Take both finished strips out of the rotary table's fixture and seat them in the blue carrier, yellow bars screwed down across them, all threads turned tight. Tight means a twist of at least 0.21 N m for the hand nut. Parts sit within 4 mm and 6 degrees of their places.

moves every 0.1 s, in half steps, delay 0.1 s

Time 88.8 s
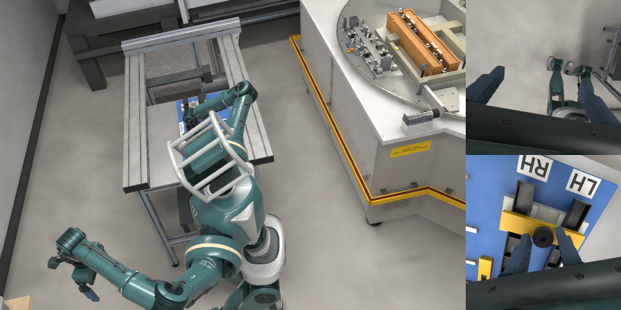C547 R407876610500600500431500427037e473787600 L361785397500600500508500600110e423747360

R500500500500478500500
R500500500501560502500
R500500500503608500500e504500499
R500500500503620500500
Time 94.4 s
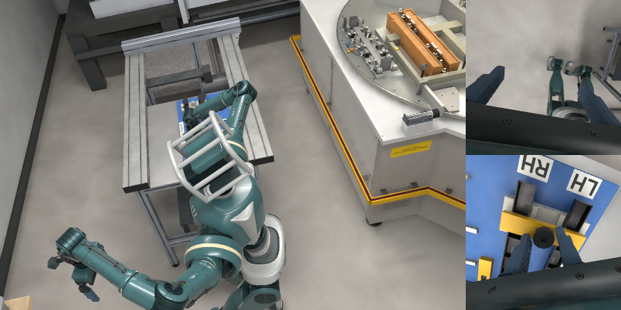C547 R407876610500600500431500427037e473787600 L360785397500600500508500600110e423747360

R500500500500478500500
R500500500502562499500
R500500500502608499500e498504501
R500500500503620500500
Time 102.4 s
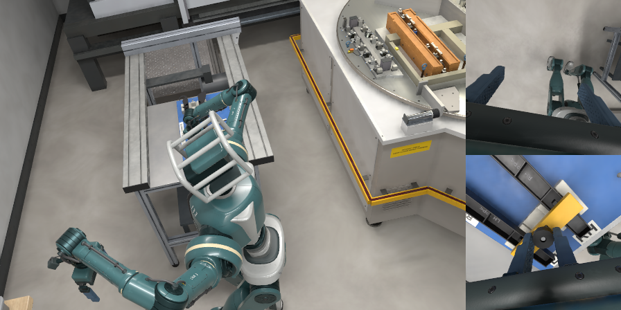C547 R407877610500600500585500448029e472786600 L360785397500600500508500600110e423747360

R500500503503618500500
R500500503503600500510
R500500503502522499508
R501500502502438499500
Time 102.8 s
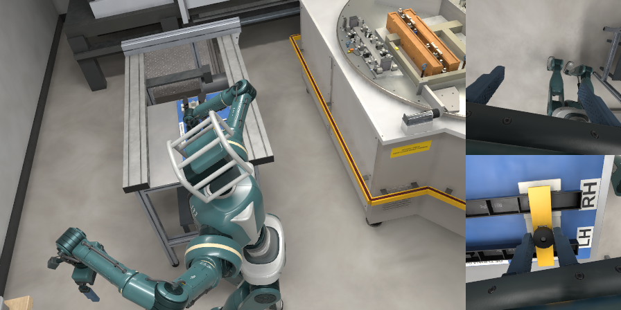C547 R407877610500600500527500404035e472786600 L360785397500600500508500600110e423746360

R502502499500392500500
R502500499497380500500e503506500
R499500498497378500500
R499500498497378500500
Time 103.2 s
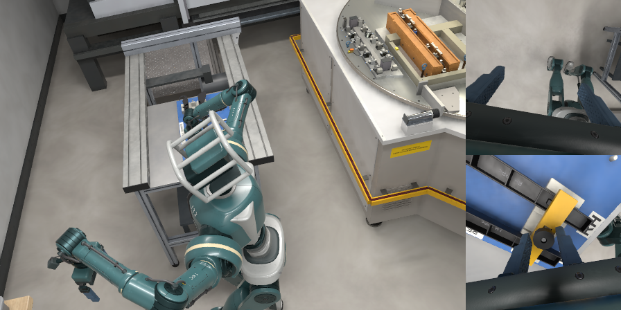C547 R407877610500600500586500449037e472786600 L360785397500600500508500600110e423746359

R500500500500376500500
R500500500500376500500
R500500500497378500500e503506500
R500500500497378500500
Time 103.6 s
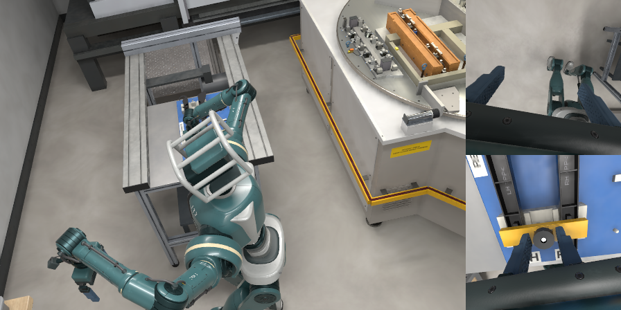C547 R407877610500600501593500536037e472786600 L360785397500600500508500600110e423746359

R500500500498376501500
R500500500500376500500
R500500500499376498500
R500500500497376500500e503508500
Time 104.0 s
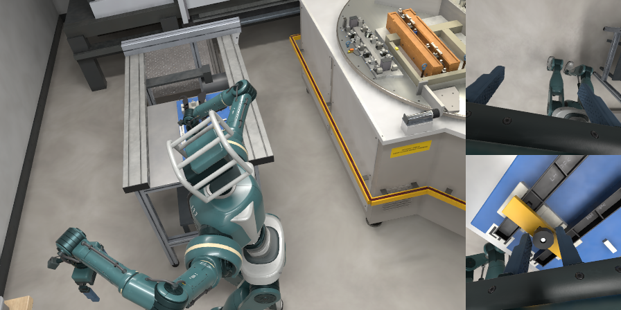C547 R407877610500600501530499595037e472786600 L360785397500600500508500600110e423746359

R500500500497378500500
R500500500498378501500
R500500500499376498500
R500500500499376498500
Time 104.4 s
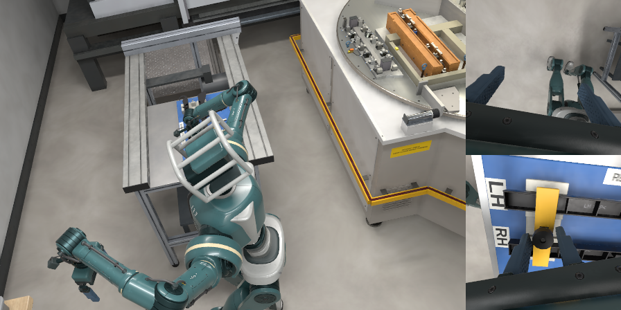C547 R407877610500600500444500583037e473787600 L360785397500600500508500600110e423746359

R500500500497376500500e504502499
R500500500497378500500
R500500500497378500500
R500500500497376500500
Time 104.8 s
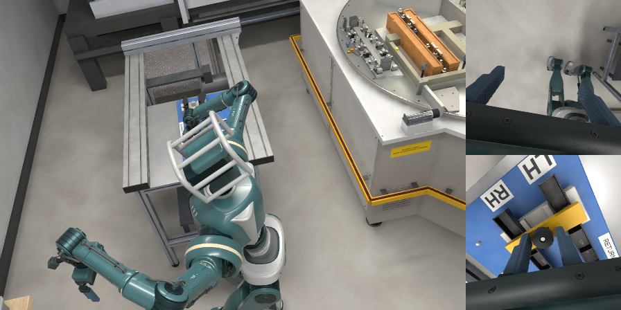C547 R407877610500600500400500508037e473787600 L361785397500600500508500600110e423747360

R500500500498376501500e504502499
R500500500498378501500
R500500500499382498500
R500500500499398498478
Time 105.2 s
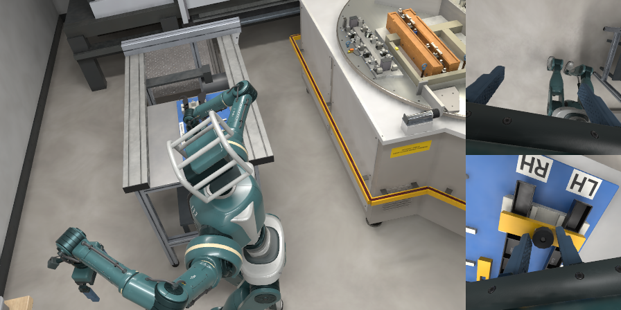C547 R407877610500600500431500427037e473787600 L361785397500600500508500600110e423747360

R500500500500466500500
R500500500501540502500e504502499
R500500500501588502500
R500500500502608499500
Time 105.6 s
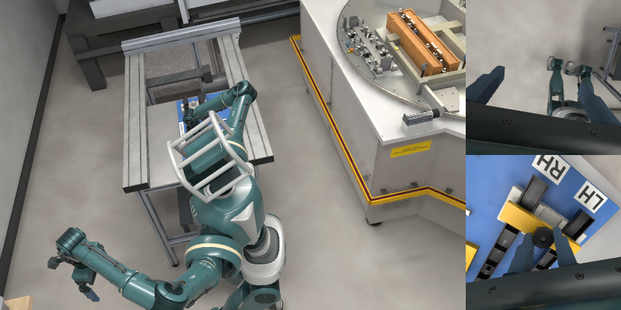C547 R407877610500600500438500422029e473787600 L360785397500600500508500600110e423747360

R500500500502616499500
R500500500503616500500e500502500
R500500500503616500500
R500500500503616500500
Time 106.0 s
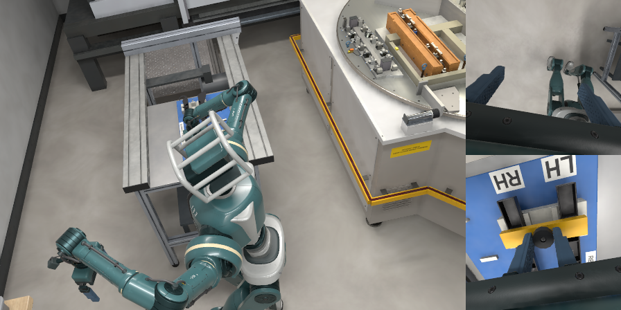C547 R407877610500600500400500493029e473787600 L360785397500600500508500600110e423747360

R500500500503618500500
R500500500503616500500e500502500
R498500501501616502500
R498500501501616502500
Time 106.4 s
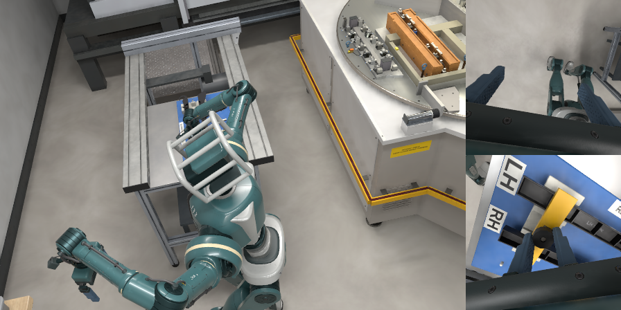C547 R407877610500600500429500570029e473787600 L360785397500600500508500600110e423747360

R498500501503616500500
R498500501503616500500e503504500
R498500501503618500500
R498500501504616499500
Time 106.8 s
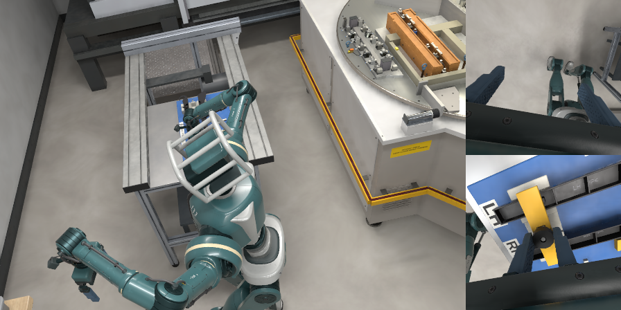C547 R407877610500600499506501600029e473787600 L360785397500600500508500600110e423747360

R498500501504616499500
R498500501504614499500
R498500501503604500500
R498500501503592500500e504502499
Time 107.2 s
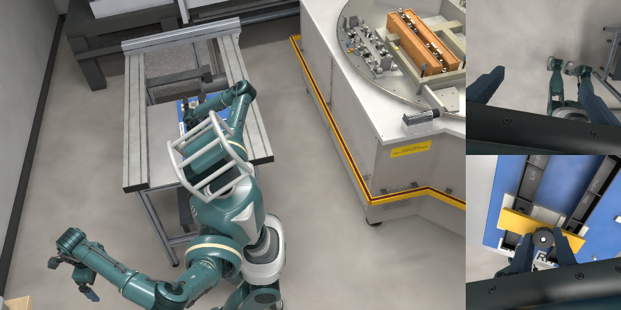C547 R407877610500600500577500564029e472786600 L360785397500600500508500600110e423746360

R500500500503586500500
R500500500502584499500
R500500500502580499500
R500500500502574499500
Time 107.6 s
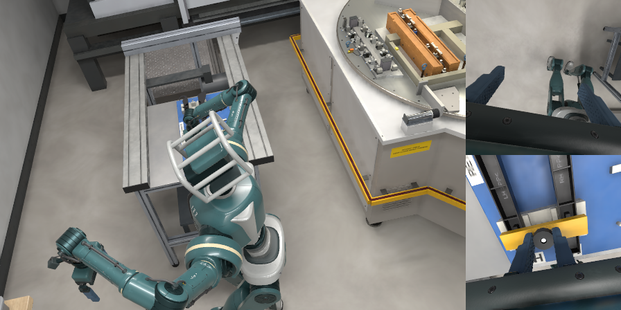C547 R407877610500600500600500508027e472787600 L361785397500600500508500600110e423747360

R499500498500564500500
R499500498500552500500
R498500501500534500500
R498500501
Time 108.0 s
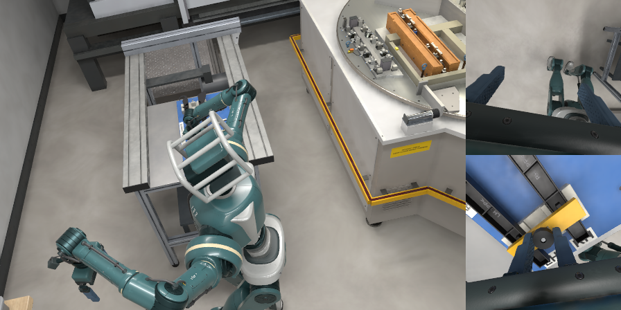C547 R407877610500600500595500469028e472786600 L361785397500600500508500600110e423747360

hold
hold
R498500501502502499513
hold
hold
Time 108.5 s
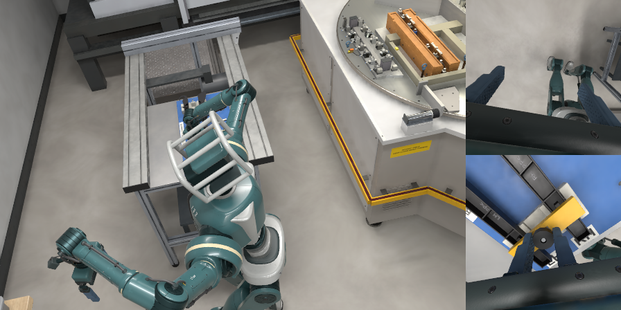C547 R407877610500600500594500466028e472786600 L361785397500600500508500600110e423747360

hold
R502494499
R502484499498500501500e510502497
R503468500498498501500
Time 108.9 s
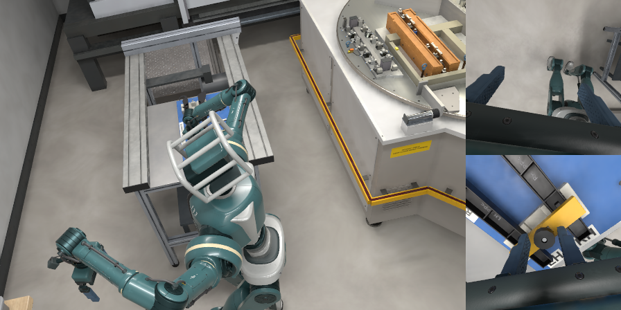C547 R407877610501600500594500465041e472786600 L360785397500600500508500600110e423747360

R508452504498496501500
R527452512500488500500
R554468524498476501500
R580490534498464501500
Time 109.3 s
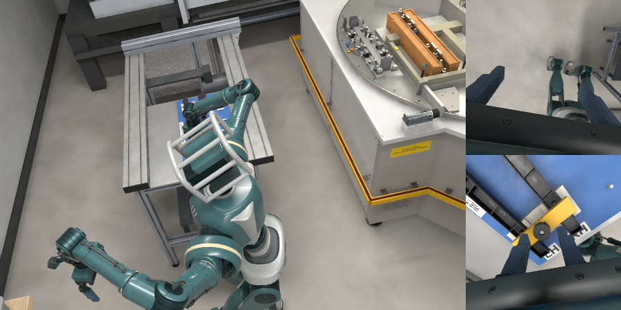C547 R409868611500600500595500469041e477783598 L360785397500600500508500600110e423747360

R600504544500456500500e559480465
R607512546500454500500
R606512545498454501500
R591510538500460500500
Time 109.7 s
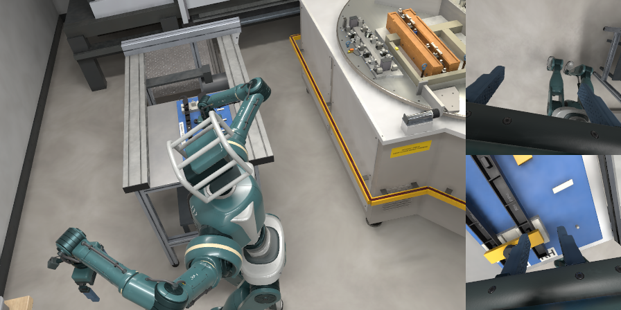C547 R428868620500600500600500498041e489779591 L360785397500600500508500600110e423747360

R565508528500470500500
R535506516499482498500
R513502507
hold
